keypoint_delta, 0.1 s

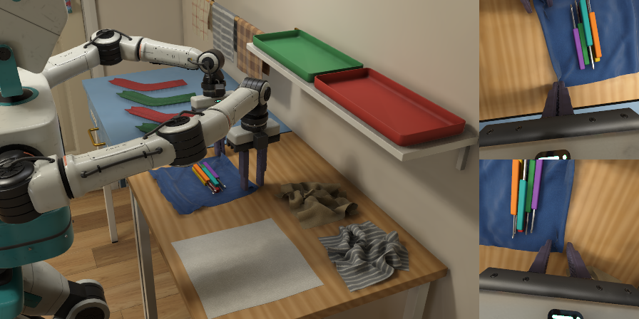R 36 757 1196, -1 100 1, 87 0 49, 36. L -55 756 1365, 8 98 -19, -92 0 -39, 2. Base. Camera 1554, 0 50 87, 100 0 0

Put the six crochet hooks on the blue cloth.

R500504500 L500500500496500498504500501 B500500500
